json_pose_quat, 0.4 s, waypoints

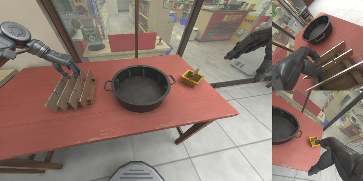R 432 -328 280, 0 0 -100, 100 0 0, 96, tips 15 -12 123, 21 106 124, 4 106 125, -13 107 122, -28 104 102. L 562 347 128, -1 -1 -100, -19 98 0, 17, tips 15 -31 124, 24 -63 125, 6 -63 125, -10 -40 66, -21 -39 60. Base. Camera 181 1 436, 67 1 -74, 1 -100 0
{"right": {"position": [0.432, -0.328, 0.280], "rotation": [0.001, -0.707, -0.707, 0.001], "gripper": 0.096, "thumb": [0.015, -0.012, 0.123], "index": [0.021, 0.106, 0.124], "middle": [0.004, 0.106, 0.125], "ring": [-0.013, 0.107, 0.122], "little": [-0.028, 0.104, 0.102]}, "left": {"position": [0.562, 0.347, 0.128], "rotation": [0.003, 0.093, -0.996, 0.002], "gripper": 0.017, "thumb": [0.015, -0.031, 0.124], "index": [0.024, -0.063, 0.125], "middle": [0.006, -0.063, 0.125], "ring": [-0.010, -0.040, 0.066], "little": [-0.021, -0.039, 0.060]}, "base": [0.000, 0.000, 0.000]}

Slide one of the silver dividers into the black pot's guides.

{"left": {"position": [0.563, 0.347, 0.117], "gripper": 0.018, "thumb": [0.015, -0.030, 0.124], "middle": [0.006, -0.064, 0.125]}, "base": [0.000, -0.001, 0.000]}
